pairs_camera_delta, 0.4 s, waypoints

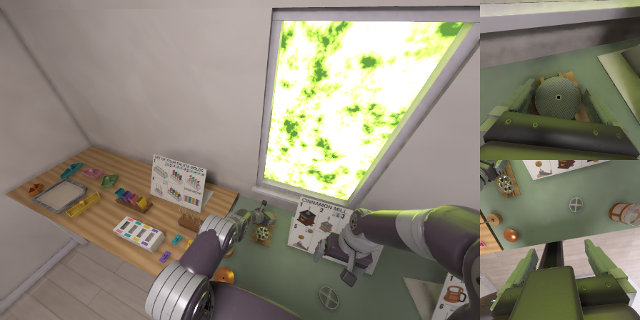R 288 314 524, 0 76 65, 93 24 -28, 94. L 176 352 1084, 54 22 81, 66 49 -57, 94. Base. Camera 1865, 0 -76 -65

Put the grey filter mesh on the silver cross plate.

R: position x=+0 y=+0 z=+0 rotation rx=-0.1 ry=+0.0 rz=+0.0 | L: position x=+0 y=+3 z=+3 rotation rx=+0.2 ry=+0.0 rz=-0.1 grip=+1 | base forward=+0 left=+0 turn_left=+0.0
